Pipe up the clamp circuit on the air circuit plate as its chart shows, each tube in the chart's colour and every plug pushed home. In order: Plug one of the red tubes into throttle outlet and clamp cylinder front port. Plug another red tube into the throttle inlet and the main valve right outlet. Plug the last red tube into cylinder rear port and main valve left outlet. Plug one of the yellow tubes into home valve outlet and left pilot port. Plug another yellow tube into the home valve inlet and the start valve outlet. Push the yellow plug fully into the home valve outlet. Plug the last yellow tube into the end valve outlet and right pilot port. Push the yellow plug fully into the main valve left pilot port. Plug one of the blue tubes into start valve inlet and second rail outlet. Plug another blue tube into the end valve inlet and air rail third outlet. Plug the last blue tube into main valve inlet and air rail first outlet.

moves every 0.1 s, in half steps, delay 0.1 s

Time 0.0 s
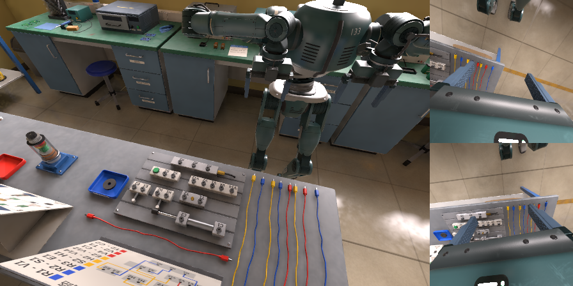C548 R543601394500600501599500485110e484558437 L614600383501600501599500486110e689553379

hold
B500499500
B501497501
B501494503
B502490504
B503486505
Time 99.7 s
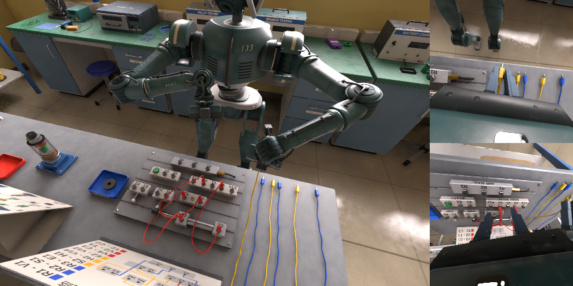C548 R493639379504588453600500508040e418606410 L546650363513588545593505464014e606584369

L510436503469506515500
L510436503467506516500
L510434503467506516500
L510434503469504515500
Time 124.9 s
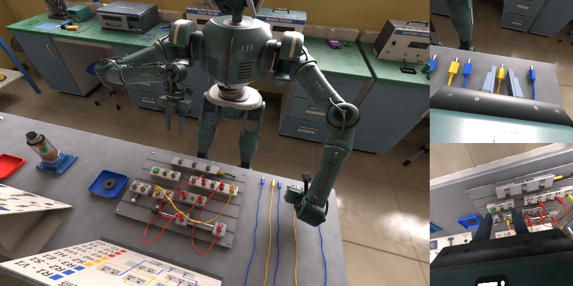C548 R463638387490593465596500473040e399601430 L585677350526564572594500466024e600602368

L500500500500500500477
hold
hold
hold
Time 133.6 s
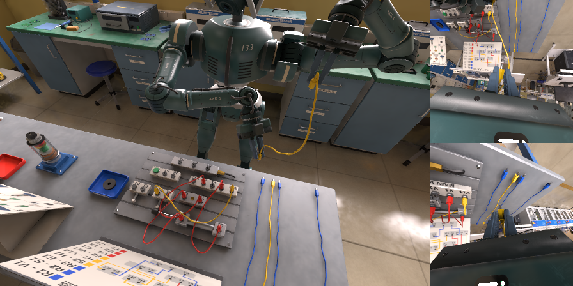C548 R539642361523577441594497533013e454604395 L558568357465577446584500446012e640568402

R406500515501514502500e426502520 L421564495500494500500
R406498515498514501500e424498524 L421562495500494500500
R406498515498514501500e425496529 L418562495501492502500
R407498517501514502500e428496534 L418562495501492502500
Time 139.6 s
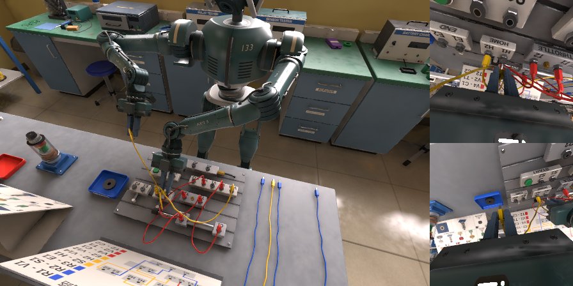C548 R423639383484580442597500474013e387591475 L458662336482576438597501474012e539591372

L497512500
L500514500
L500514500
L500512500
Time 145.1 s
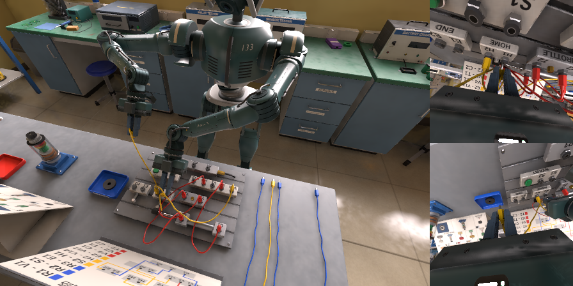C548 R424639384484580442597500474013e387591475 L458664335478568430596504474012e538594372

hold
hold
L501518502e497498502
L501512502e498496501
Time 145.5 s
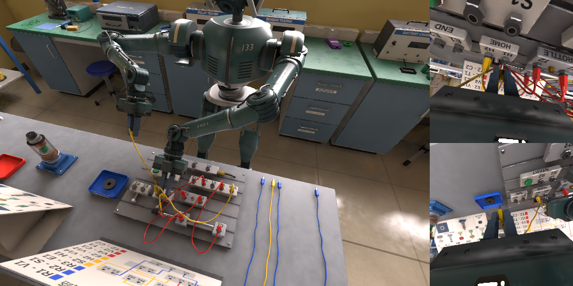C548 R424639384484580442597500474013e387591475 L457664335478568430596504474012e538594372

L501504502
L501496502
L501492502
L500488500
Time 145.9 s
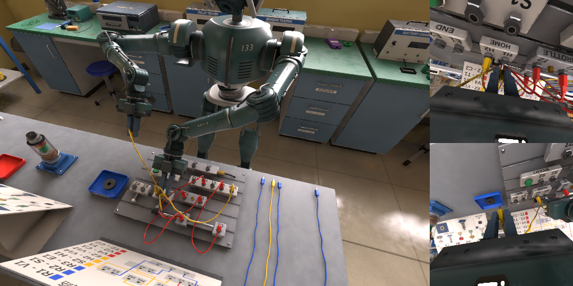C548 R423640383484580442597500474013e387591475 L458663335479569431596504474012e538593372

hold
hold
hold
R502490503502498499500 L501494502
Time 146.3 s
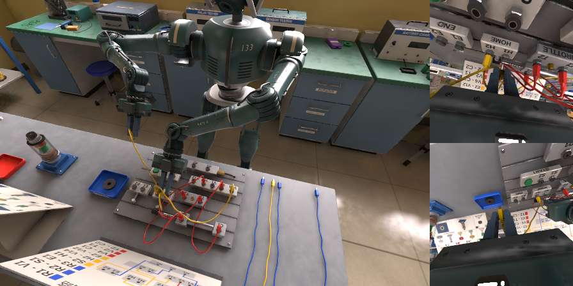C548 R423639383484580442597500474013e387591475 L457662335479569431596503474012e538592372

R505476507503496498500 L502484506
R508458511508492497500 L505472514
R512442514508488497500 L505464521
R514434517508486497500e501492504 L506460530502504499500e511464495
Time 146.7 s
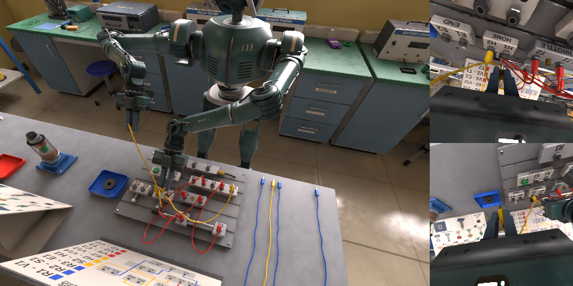C548 R425632385488582445598500479013e387590476 L458658337479569431596503474012e539590371

R515430518505484497500e501488509 L509458540502508496500
R515428518500484497500e503486510 L512458548504512495500
R514426520499484498500e503488510 L511458554505514494500
R516426518494484499500e504490512 L506466557505516494500
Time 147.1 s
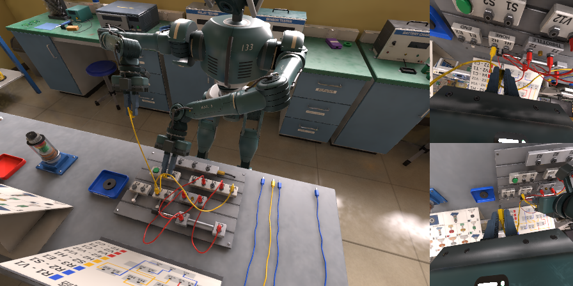C548 R428617389496584445600498490013e388587478 L460648347476572435594502467012e542581370

R515424518490484500500e503490515 L498474556504518495500
R515422521487484502500e503492515 L486486556503524498500
R515424518487484502500e503494510 L477502558502530499500
R512432514491488501500e502492499 L470510558500532500500
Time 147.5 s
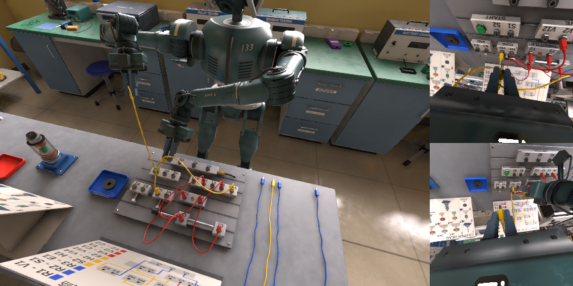C548 R432599394503579439600499503013e388585482 L459644359468574441588500452012e544576370

R507438510494492502500e500490493 L466514559500534500500
R503446505 L463516558500534500500
R501452502 L463516555498532501500
R502456499 L460520548498528501500
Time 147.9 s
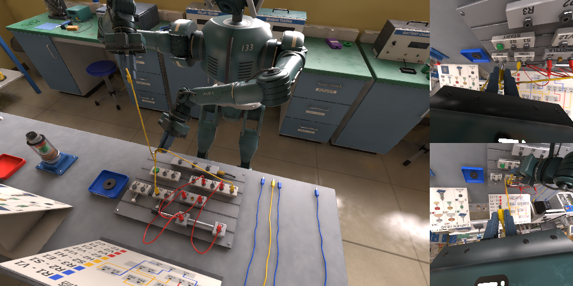C548 R433586395505577436600500508013e388583480 L452647372454574451573500432012e542577371

R500456500 L457520543500524503500
R498454501 L453520541500524503500
R500454503 L446518548499526506500e473516514
R498454504497500500500 L441516552500528507500
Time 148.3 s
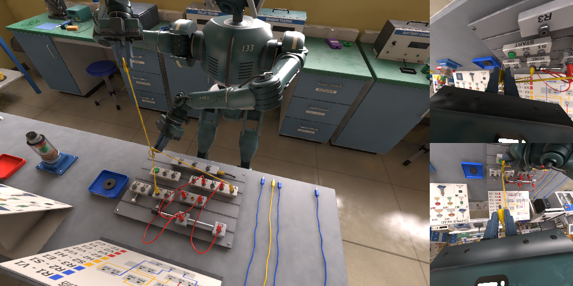C548 R434576394505577437600500508013e388580472 L445653376449574456564498423012e537582373

R496454505 L439516555503528508500
R495454506 L443510558503526508500
R495454506 L448502559506524508500e483526507
R495504506 L498500504500500500500e502498499 B500500500
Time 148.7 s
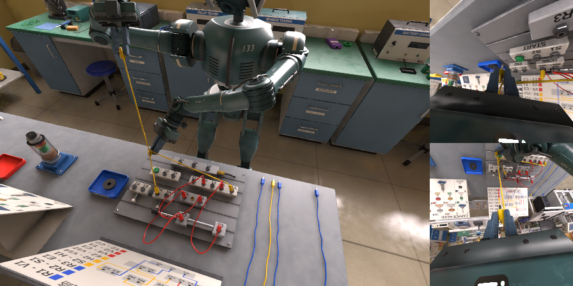C548 R434566394505577436600500508013e388575466 L440657378446573457558495419012e533585375

L501496502e500490500
Le503502498
hold
hold
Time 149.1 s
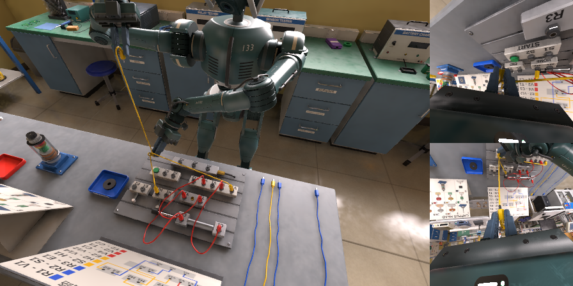C548 R434568394505577436600500508013e388576467 L443658375449573455561494421012e534585374

hold
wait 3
R495500503
hold
hold
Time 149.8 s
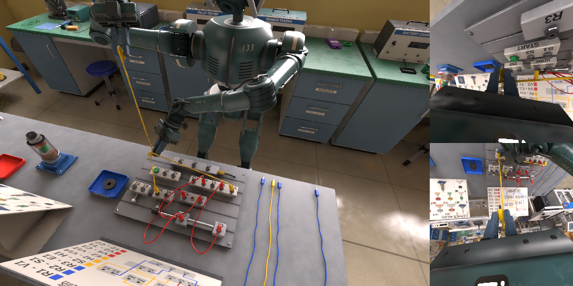C548 R434568395505576436600500508013e388576467 L443658375449573454561493421012e534585374

hold
hold
hold
hold
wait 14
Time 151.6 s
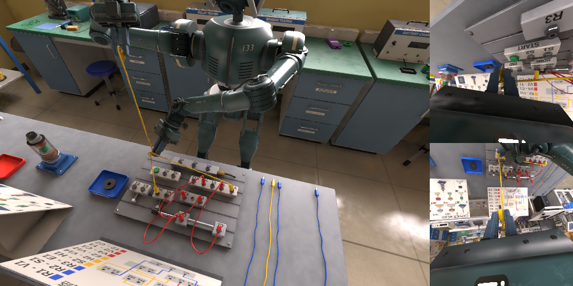C548 R434568395505577436600500508013e388576467 L443658375449573454561493421012e534585374

hold
hold
hold
hold
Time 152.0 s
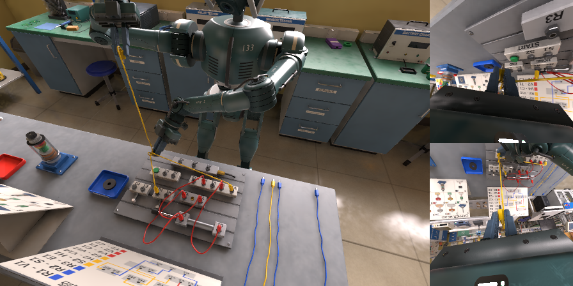C548 R434568395505577436600500508013e388576467 L443658375449573454561493421012e534585374

hold
hold
hold
R496510501 L485494518502506503500
R493522500 L488490511505504504500
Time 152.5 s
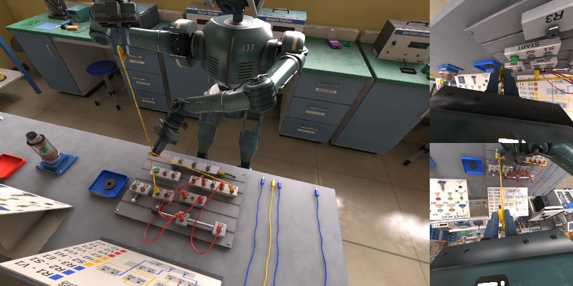C548 R434568395505577436600500508013e388576467 L443658375449573454561493421012e534585374

R490536497500498500500 L496486501505502504500
R488550494 L503484490505498504500
R486560490 L509484481508496504500
R488562489 L514482475506494505500
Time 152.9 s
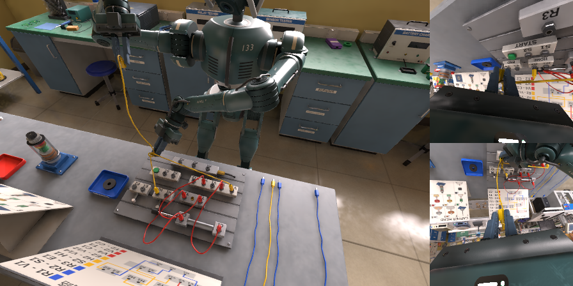C548 R432576394506577436600500509013e388579471 L444656373450573454564496423012e536584373

R487562489500498500500 L520484469505488504500e522486489
R487562489 L524486461504480502500
R488564489 L528488453503474500500
R489562488500498500500 L531490451500472500500
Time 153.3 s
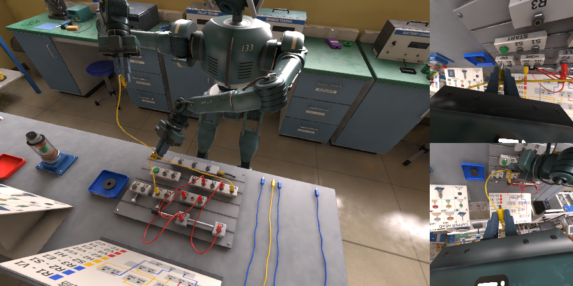C548 R429590391506577436600500510013e388584480 L448652367452574453571501429012e541582371

R489562488 L531490454500472500500
R489562491 L529490458500474500500
R489560491500498500500 L521492468500480500500
R490554490 L514496478500486500500
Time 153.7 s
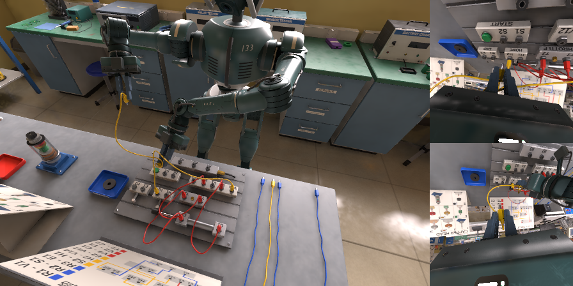C548 R427604389507577436599500511013e389586486 L455650356462574445584502445012e544582369

R493542493 L506498488
R495526496 L502500496499498498500
R499510498
L500500503500500500500
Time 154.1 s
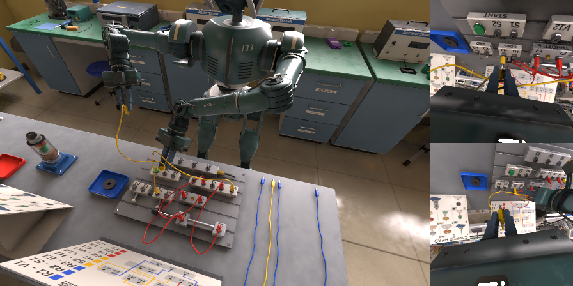C548 R425613387508577436599500512013e389587488 L457650353466574442587501451012e544582369

R500500500
hold
L500500500
L502504499503500498500e498494501
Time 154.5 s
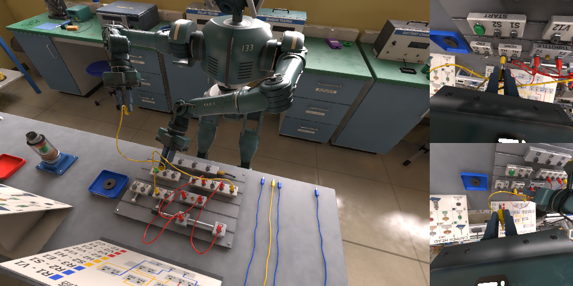C548 R425613387508577436599500512013e389587488 L456650354466574442587501451012e544582369

L505510497509498496500
L509516496516498491500
L513524494522496487500
L514526500526496484500
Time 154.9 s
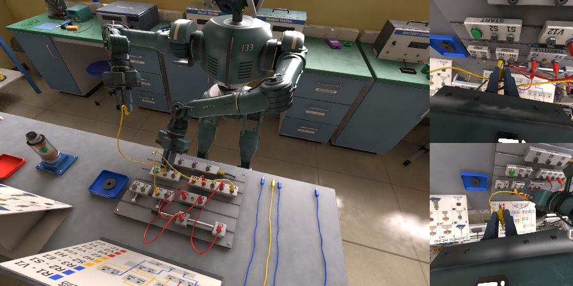C548 R425613387508577436599500512013e390586488 L458652353471581449588501452012e544582369

L513522508526498484500
L511516519525498487500
L509514530524500488500
L507510534522500489500
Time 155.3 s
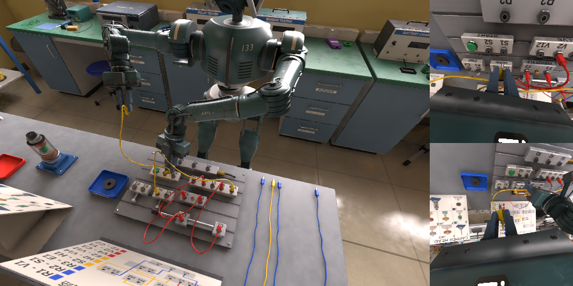C548 R425613387508577436599500512013e390586488 L461657356482592465589500454012e544585369

L507506531519500489500
L507504524514500492500e492500503
L503504515509500496500
L503502508505500497500
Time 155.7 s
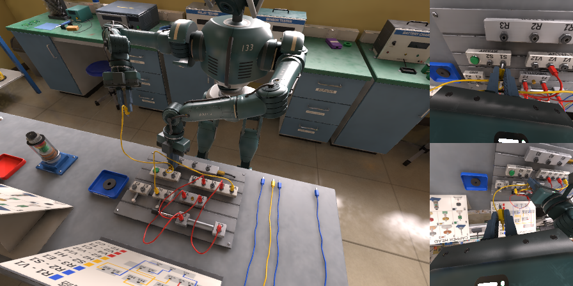C548 R425613387508577436599500512013e390586488 L462658362488597477589500454012e543587370

hold
hold
hold
L499500506506500498500
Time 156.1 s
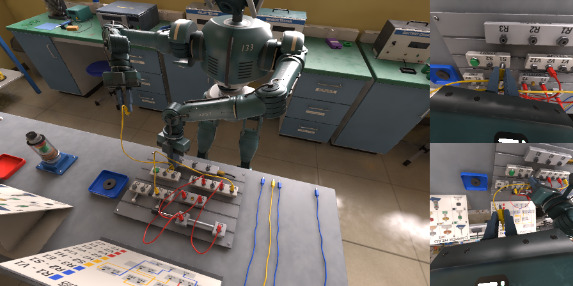C548 R425613387508577436599500512013e390586488 L463659362489597479589500454012e542587370

L498502511511500495500
L499504520519500492500
L501504526525500487500
L502506530527500486500
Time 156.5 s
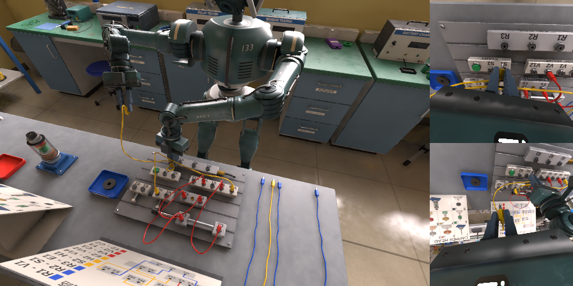C548 R425613387508577436599500512013e390586488 L463659366494599490589500454012e541588371

L501504536524502488500
L503504535516502491500
L503502535509502496500
L503502535
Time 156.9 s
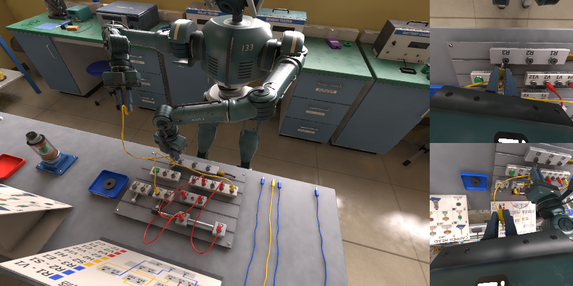C548 R425613387508577436599500512013e389586488 L463660373502600505589500454012e536592373

L504502534503502498500e496496501
L504502534
R500500500 L501502533503502498500
L501502533
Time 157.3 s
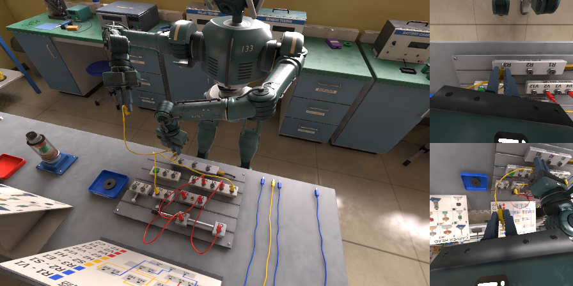C548 R425613387508577436599500512013e389587488 L464660381504600507588500452012e536592373

L501502533502502499500
L500500524502502499500
L500500514
hold
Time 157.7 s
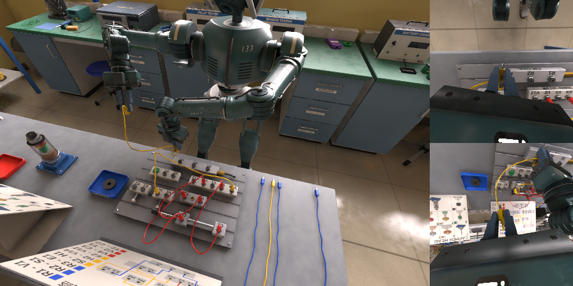C548 R425613387508577436599500512013e389587488 L464661387505600509587500451012e535592374

L501500502
hold
L500500500
R500498500
R502488503 L498500501497502502500
R505474507 L494498502492504506500
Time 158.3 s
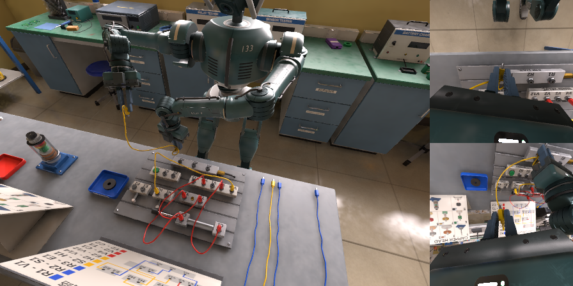C548 R425613387508577436599500512013e389587488 L464661388505600509587500451012e535592373

R510454510 L490494502485508510500
R514438512502502499500 L483492504480512514500
R515428514 L482492505477514516500
R516426516500502500500e496486473 L481490504475514517500e497472502
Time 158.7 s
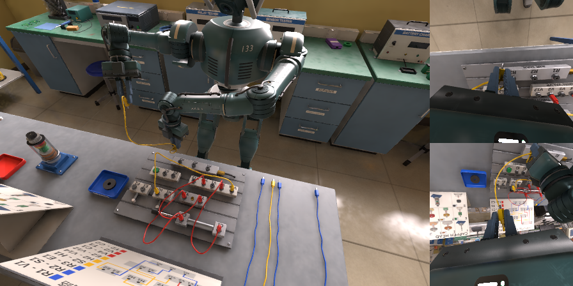C548 R427604389507577436599500511013e389586486 L462660388498600498584501446012e536590373

R515424518e496482471 L476492500475514517500
R515424518500502500500e497482465 L467494499477516519500
R515428514 L462498495481518521500
R514432512 L460498492481520521500
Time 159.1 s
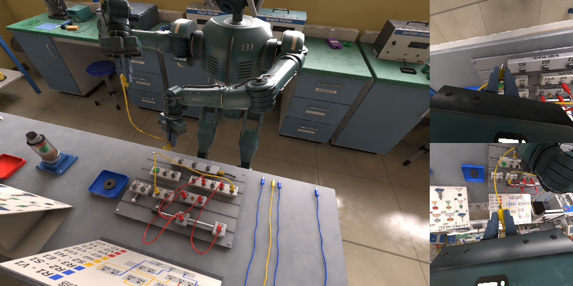C548 R430587393506577436600500509013e388583479 L456658389483597481577501436012e534585374

R511450509500502500500 L457498491481520521500
R507468507 L455496492481520521500
R502486503 L455496492481520521500
R500496500 L455498492483520522500
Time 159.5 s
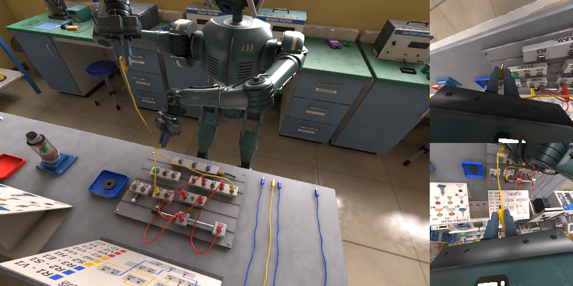C548 R433575395506577436600500508013e388579471 L446658387464589471566502425012e533586375

R500500500 L458498493483520522500e497502502
L462498495484520519500
L472496498488514514500
L483498497491508509500
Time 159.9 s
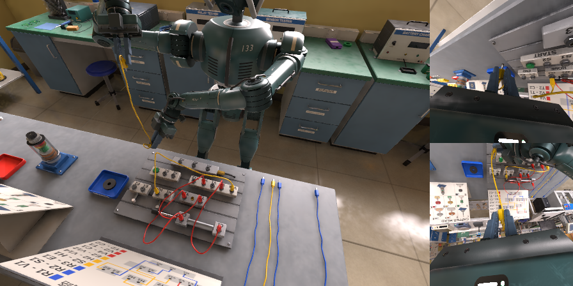C548 R433575395506577436600500508013e388579471 L437657385446578468553501415012e532587376

L492498499
L497500500
hold
hold
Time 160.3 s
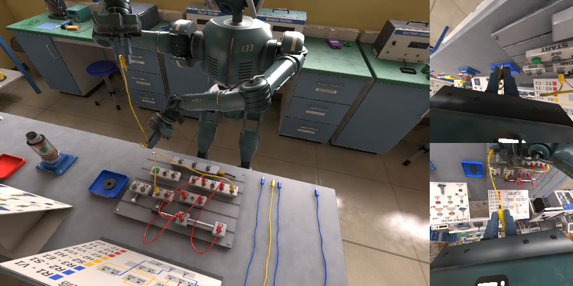C548 R433575395506577436600500508013e388579471 L434657385442574467550500413012e531587376

hold
R500490500 L500492500
R500478500 L500482500
R503462500 L500466500
R502450499 L500456500
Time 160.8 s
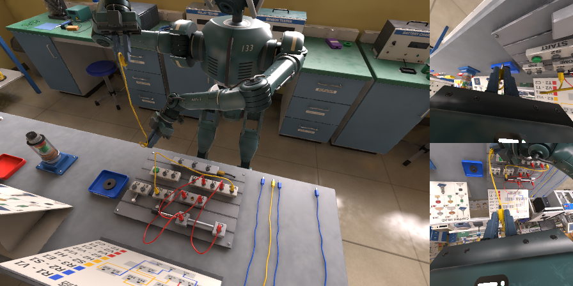C548 R433572395506577436600500508013e388578469 L434655385442574467550500413012e532586376

R500444500 L502452499
R500446500 L500454500e504470499
R501458502 L500464503e503474500
R501474502 L501478502500502500522e503482500
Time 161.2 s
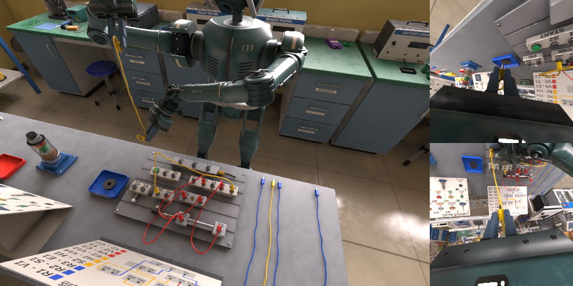C548 R433561395506577436600500508013e389573462 L435645385442574467550500413012e533580375

R500488500 L500490500
L499496498
hold
L501500502500500500522
